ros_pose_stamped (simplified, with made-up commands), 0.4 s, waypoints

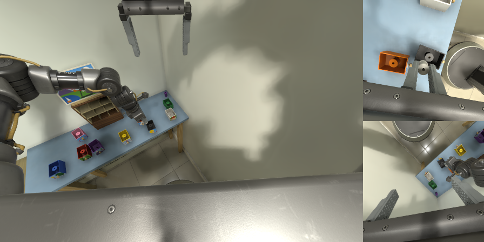R 440 30 513, 0 0 -100, 0 100 0, 110. L 519 184 97, 10 -18 -98, -87 -49 0, 21. Base. Camera 120 -4 667, 55 -3 -84, -6 -100 0
right_pose: {position: {x: 0.4396, y: 0.0301, z: 0.5130}, orientation: {x: 0.000, y: -1.000, z: 0.000, w: 0.000}}
right_gripper: {position: 0.1100}
left_pose: {position: {x: 0.5188, y: 0.1841, z: 0.0970}, orientation: {x: 0.858, y: -0.502, z: 0.092, w: 0.054}}
left_gripper: {position: 0.0209}
base: {forward: 0.0000, left: 0.0000, turn_left: 0.000}

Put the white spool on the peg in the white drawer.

right_pose: {position: {x: 0.4397, y: 0.0298, z: 0.5135}, orientation: {x: 0.000, y: -1.000, z: 0.000, w: 0.000}}
left_pose: {position: {x: 0.5920, y: 0.0572, z: 0.0894}, orientation: {x: 0.855, y: -0.508, z: 0.089, w: 0.055}}
left_gripper: {position: 0.0182}
